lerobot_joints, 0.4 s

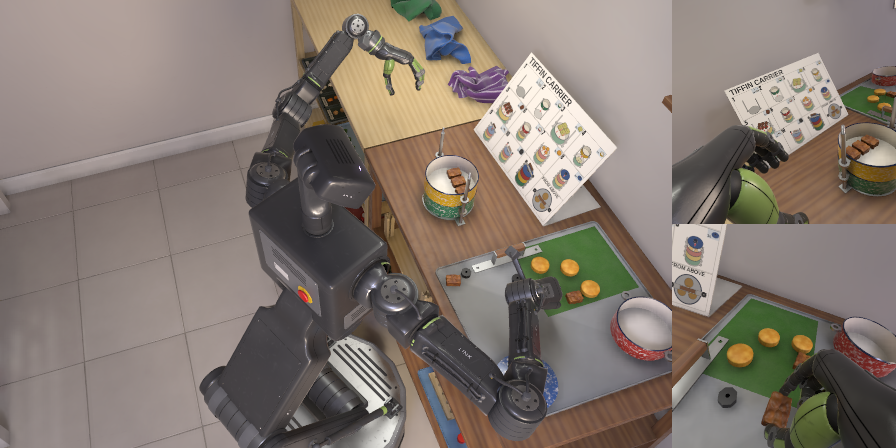R joints 97 93 -110 130 49 -50 87, 415 -348 888, 16 34 -93, 89 -46 -1, 20, tips 15 22 124, 16 71 126, 6 43 67, -10 40 59, -21 39 54. L joints 76 41 -34 57 97 -90 -20, 586 278 1069, -14 -44 -89, -77 62 -18, 60, tips 15 -9 125, 21 -85 125, 4 -84 125, -12 -85 122, -27 -87 109. Torso joints 368. Base. Camera -470 -662 2286, 38 47 -80, 74 -67 -4
{"right_j1.pos": 96.6, "right_j2.pos": 93.1, "right_j3.pos": -109.8, "right_j4.pos": 129.6, "right_j5.pos": 48.9, "right_j6.pos": -50.0, "right_j7.pos": 86.5, "right_grip.pos": 21, "right_thumb_x.pos": 15.0, "right_thumb_y.pos": 22.1, "right_thumb_z.pos": 124.4, "right_index_x.pos": 15.6, "right_index_y.pos": 70.5, "right_index_z.pos": 125.7, "right_middle_x.pos": 6.4, "right_middle_y.pos": 43.5, "right_middle_z.pos": 67.1, "right_ring_x.pos": -9.6, "right_ring_y.pos": 39.9, "right_ring_z.pos": 59.4, "right_little_x.pos": -21.1, "right_little_y.pos": 39.3, "right_little_z.pos": 53.8, "left_j1.pos": 75.7, "left_j2.pos": 41.2, "left_j3.pos": -33.5, "left_j4.pos": 57.3, "left_j5.pos": 97.1, "left_j6.pos": -90.2, "left_j7.pos": -19.7, "left_grip.pos": 63, "left_thumb_x.pos": 15.1, "left_thumb_y.pos": -9.3, "left_thumb_z.pos": 124.5, "left_index_x.pos": 20.9, "left_index_y.pos": -84.8, "left_index_z.pos": 125.4, "left_middle_x.pos": 4.1, "left_middle_y.pos": -84.4, "left_middle_z.pos": 125.4, "left_ring_x.pos": -12.4, "left_ring_y.pos": -85.1, "left_ring_z.pos": 121.6, "left_little_x.pos": -27.2, "left_little_y.pos": -86.6, "left_little_z.pos": 109.4, "t1.pos": 367.9, "forward.pos": 0.0, "left.pos": 0.0, "turn_left.pos": 0.0}

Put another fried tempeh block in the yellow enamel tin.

{"right_j1.pos": 102.0, "right_j2.pos": 80.0, "right_j3.pos": -103.9, "right_j4.pos": 136.4, "right_j5.pos": 52.7, "right_j6.pos": -66.3, "right_j7.pos": 99.7, "right_grip.pos": 5, "right_thumb_x.pos": 15.4, "right_thumb_y.pos": 28.6, "right_thumb_z.pos": 123.4, "right_index_x.pos": 16.2, "right_index_y.pos": 63.9, "right_index_z.pos": 124.5, "right_middle_x.pos": 6.5, "right_middle_y.pos": 44.5, "right_middle_z.pos": 64.6, "right_ring_x.pos": -10.6, "right_ring_y.pos": 41.6, "right_ring_z.pos": 57.6, "right_little_x.pos": -21.3, "right_little_y.pos": 40.7, "right_little_z.pos": 52.2, "left_j1.pos": 75.7, "left_j2.pos": 41.3, "left_j3.pos": -33.5, "left_j4.pos": 57.3, "left_j5.pos": 97.2, "left_j6.pos": -90.2, "left_j7.pos": -19.7, "left_grip.pos": 63, "left_thumb_x.pos": 14.8, "left_thumb_y.pos": -9.3, "left_thumb_z.pos": 124.5, "left_index_x.pos": 20.9, "left_index_y.pos": -85.2, "left_index_z.pos": 125.1, "left_middle_x.pos": 4.1, "left_middle_y.pos": -84.6, "left_middle_z.pos": 125.3, "left_ring_x.pos": -12.5, "left_ring_y.pos": -85.5, "left_ring_z.pos": 121.6, "left_little_x.pos": -27.2, "left_little_y.pos": -86.4, "left_little_z.pos": 109.5, "t1.pos": 368.2, "forward.pos": 0.0, "left.pos": -0.2, "turn_left.pos": 0.0}
